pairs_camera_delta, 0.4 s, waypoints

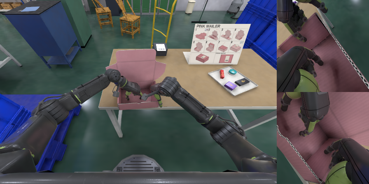R 109 41 646, 19 64 74, -34 -66 67, 61, tips 15 -4 124, 15 99 125, 6 44 74, -10 40 66, -22 39 60. L -25 41 701, 0 61 80, -100 5 -4, 44, tips 16 -7 124, 16 -87 125, 6 -44 72, -10 -41 65, -21 -39 58. Base. Head 0 52. Camera 1394, 0 -61 -79

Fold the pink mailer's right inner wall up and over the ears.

R: position x=+15 y=-6 z=+4 rotation rx=-1.0 ry=-14.0 rz=-10.9 grip=+1 thumb thumb_x=+0 thumb_y=+1 thumb_z=+0 index index_x=-2 index_y=+0 index_z=+0 middle middle_x=+0 middle_y=+0 middle_z=-1 ring ring_x=+0 ring_y=+0 ring_z=+0 little little_x=+0 little_y=+0 little_z=+0 | L: position x=-2 y=+6 z=+6 rotation rx=-0.2 ry=-0.1 rz=+0.1 grip=+1 thumb thumb_x=-1 thumb_y=+0 thumb_z=+0 index index_x=+0 index_y=+0 index_z=+0 middle middle_x=+0 middle_y=+0 middle_z=-1 ring ring_x=+0 ring_y=+0 ring_z=+0 little little_x=+0 little_y=+0 little_z=+0 | base forward=+0 left=+0 turn_left=+0.0 | head pan=+0.1 tilt=+0.0
